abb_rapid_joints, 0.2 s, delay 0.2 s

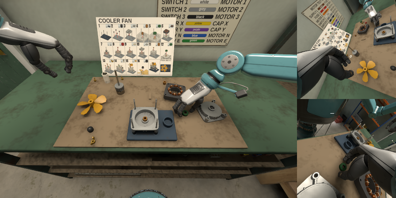R joints 117 49 -112 104 129 -57 -66, 464 -157 26, 0 -1 -100, -25 97 -1, 39, tips 15 20 125, 24 74 125, 6 74 126. L joints 82 59 -29 109 92 -96 0, 499 284 202, 0 0 -100, -70 71 0, 24, tips 15 -27 124, 24 -66 125, 6 -67 125. Torso joints 189. Base. Head 0 48. Camera 199 0 400, 67 0 -74, 0 -100 0
T_ROB_R: MoveAbsJ [116.7,49.3,-111.7,104.4,129.2,-57.0,-65.7], vmax, fine, tool0;
T_ROB_R: g_MoveTo 38.8;
T_ROB_R: Set_thumb [15.1,20.1,124.5];
T_ROB_R: Set_index [24.2,73.8,125.2];
T_ROB_R: Set_middle [6.4,73.9,125.5];
T_ROB_L: MoveAbsJ [81.8,58.6,-29.1,108.7,92.2,-96.0,-0.4], vmax, fine, tool0;
T_ROB_L: g_MoveTo 23.8;
T_ROB_L: Set_thumb [14.8,-27.4,124.3];
T_ROB_L: Set_index [23.7,-65.9,125.1];
T_ROB_L: Set_middle [6.2,-66.5,125.3];
Set_torso [189.5];
Set_base [0.0,0.0,0.0];
Set_head [0.0,48.0];

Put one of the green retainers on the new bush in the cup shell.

T_ROB_R: MoveAbsJ [116.2,49.4,-111.7,104.4,129.0,-56.8,-65.9], vmax, fine, tool0;
T_ROB_R: g_MoveTo 39.0;
T_ROB_R: Set_thumb [15.1,19.1,124.5];
T_ROB_R: Set_index [23.2,73.7,125.2];
T_ROB_R: Set_middle [6.4,73.4,125.4];
T_ROB_L: Set_thumb [14.9,-27.1,124.3];
T_ROB_L: Set_index [23.3,-66.6,125.6];
T_ROB_L: Set_middle [6.1,-65.9,125.4];
Set_base [0.0,0.1,0.0];
